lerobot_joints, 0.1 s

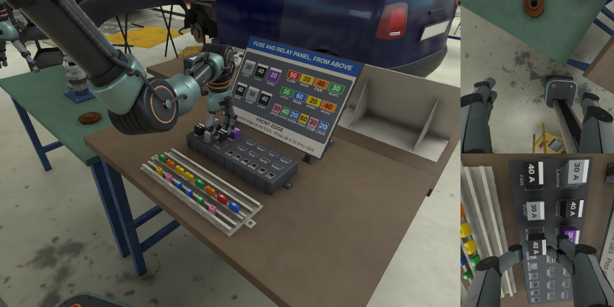R joints 16 19 78 17 -92 22, 510 -378 958, 4 -2 -100, 90 -44 5, 21, tips 0 -19 145, 12 19 146, -12 19 146. L joints 22 21 92 21 -114 91, 515 361 1083, 0 0 -100, 0 -100 0, 126, tips 0 75 145, 12 -74 147, -12 -74 147. Torso joints 931. Base. Camera -226 -625 1442, 78 23 -59, 29 -96 1
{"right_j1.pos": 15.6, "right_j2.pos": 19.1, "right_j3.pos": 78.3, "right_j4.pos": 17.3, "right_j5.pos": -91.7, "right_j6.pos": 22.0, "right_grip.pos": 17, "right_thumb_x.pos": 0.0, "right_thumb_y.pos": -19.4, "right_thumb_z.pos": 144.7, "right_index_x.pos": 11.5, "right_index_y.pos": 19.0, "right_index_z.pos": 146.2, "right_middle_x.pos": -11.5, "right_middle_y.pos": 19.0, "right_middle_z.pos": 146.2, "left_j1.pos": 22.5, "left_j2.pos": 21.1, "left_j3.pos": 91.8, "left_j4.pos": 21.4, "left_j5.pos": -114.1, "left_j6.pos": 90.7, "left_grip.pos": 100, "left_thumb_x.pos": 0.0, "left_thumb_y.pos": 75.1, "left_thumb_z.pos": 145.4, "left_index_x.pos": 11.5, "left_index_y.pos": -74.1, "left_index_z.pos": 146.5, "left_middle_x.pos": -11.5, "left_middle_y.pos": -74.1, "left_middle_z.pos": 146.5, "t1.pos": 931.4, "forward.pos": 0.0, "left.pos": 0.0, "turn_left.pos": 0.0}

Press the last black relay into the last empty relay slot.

{"right_j1.pos": 15.9, "right_j2.pos": 18.7, "right_j3.pos": 77.3, "right_j4.pos": 16.8, "right_j5.pos": -90.8, "right_j6.pos": 21.7, "right_grip.pos": 5, "right_thumb_x.pos": 0.0, "right_thumb_y.pos": 11.3, "right_thumb_z.pos": 127.5, "right_index_x.pos": 11.5, "right_index_y.pos": -6.6, "right_index_z.pos": 134.7, "right_middle_x.pos": -11.5, "right_middle_y.pos": -6.6, "right_middle_z.pos": 134.6, "left_j1.pos": 22.4, "left_j2.pos": 21.2, "left_j3.pos": 91.9, "left_j4.pos": 21.5, "left_j5.pos": -114.1, "left_j6.pos": 90.8, "left_grip.pos": 100, "left_thumb_x.pos": 0.0, "left_thumb_y.pos": 75.2, "left_thumb_z.pos": 145.4, "left_index_x.pos": 11.5, "left_index_y.pos": -74.1, "left_index_z.pos": 146.5, "left_middle_x.pos": -11.5, "left_middle_y.pos": -74.1, "left_middle_z.pos": 146.5, "t1.pos": 931.4, "forward.pos": -0.1, "left.pos": -0.1, "turn_left.pos": 0.0}
